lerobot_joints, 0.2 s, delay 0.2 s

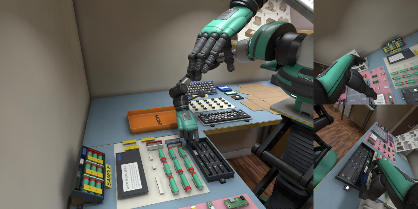R joints 40 70 -53 107 101 -57 -55, 404 -226 36, -7 2 -100, 24 97 0, 22, tips 17 21 107, 17 71 108, 6 45 62, -10 42 56, -22 42 51. L joints 97 13 -56 91 53 -110 60, 519 -9 408, 0 0 -100, -100 0 0, 96, tips 15 12 123, 21 -106 124, 4 -106 125, -13 -107 122, -28 -104 102. Torso joints 261. Base. Camera 833 347 531, -39 -82 -41, -90 44 -3
{"right_j1.pos": 39.6, "right_j2.pos": 69.5, "right_j3.pos": -52.8, "right_j4.pos": 106.6, "right_j5.pos": 101.3, "right_j6.pos": -56.8, "right_j7.pos": -54.7, "right_grip.pos": 23, "right_thumb_x.pos": 16.9, "right_thumb_y.pos": 21.1, "right_thumb_z.pos": 106.8, "right_index_x.pos": 17.0, "right_index_y.pos": 71.1, "right_index_z.pos": 108.3, "right_middle_x.pos": 6.1, "right_middle_y.pos": 45.0, "right_middle_z.pos": 62.2, "right_ring_x.pos": -10.5, "right_ring_y.pos": 42.2, "right_ring_z.pos": 56.0, "right_little_x.pos": -21.8, "right_little_y.pos": 41.9, "right_little_z.pos": 50.8, "left_j1.pos": 96.8, "left_j2.pos": 13.3, "left_j3.pos": -55.9, "left_j4.pos": 91.0, "left_j5.pos": 52.5, "left_j6.pos": -110.4, "left_j7.pos": 59.7, "left_grip.pos": 100, "left_thumb_x.pos": 15.0, "left_thumb_y.pos": 12.0, "left_thumb_z.pos": 123.1, "left_index_x.pos": 21.1, "left_index_y.pos": -105.7, "left_index_z.pos": 124.2, "left_middle_x.pos": 4.0, "left_middle_y.pos": -106.2, "left_middle_z.pos": 125.3, "left_ring_x.pos": -12.6, "left_ring_y.pos": -106.9, "left_ring_z.pos": 121.5, "left_little_x.pos": -28.1, "left_little_y.pos": -104.4, "left_little_z.pos": 102.2, "t1.pos": 260.7, "forward.pos": 0.0, "left.pos": 0.0, "turn_left.pos": 0.0}

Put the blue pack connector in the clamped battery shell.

{"right_j1.pos": 39.5, "right_j2.pos": 67.6, "right_j3.pos": -53.2, "right_j4.pos": 103.7, "right_j5.pos": 102.3, "right_j6.pos": -58.4, "right_j7.pos": -55.7, "right_grip.pos": 7, "right_thumb_x.pos": 16.6, "right_thumb_y.pos": 26.7, "right_thumb_z.pos": 104.9, "right_index_x.pos": 18.1, "right_index_y.pos": 63.8, "right_index_z.pos": 105.8, "right_middle_x.pos": 6.1, "right_middle_y.pos": 45.0, "right_middle_z.pos": 62.1, "right_ring_x.pos": -10.7, "right_ring_y.pos": 42.5, "right_ring_z.pos": 55.6, "right_little_x.pos": -21.0, "right_little_y.pos": 41.5, "right_little_z.pos": 50.7, "left_j1.pos": 96.8, "left_j2.pos": 13.3, "left_j3.pos": -55.9, "left_j4.pos": 91.0, "left_j5.pos": 52.5, "left_j6.pos": -110.4, "left_j7.pos": 59.7, "left_grip.pos": 100, "left_thumb_x.pos": 15.0, "left_thumb_y.pos": 12.0, "left_thumb_z.pos": 123.1, "left_index_x.pos": 21.1, "left_index_y.pos": -105.6, "left_index_z.pos": 124.2, "left_middle_x.pos": 4.0, "left_middle_y.pos": -106.2, "left_middle_z.pos": 125.3, "left_ring_x.pos": -12.6, "left_ring_y.pos": -106.9, "left_ring_z.pos": 121.5, "left_little_x.pos": -28.1, "left_little_y.pos": -104.4, "left_little_z.pos": 102.2, "t1.pos": 260.7, "forward.pos": 0.1, "left.pos": -0.1, "turn_left.pos": 0.0}
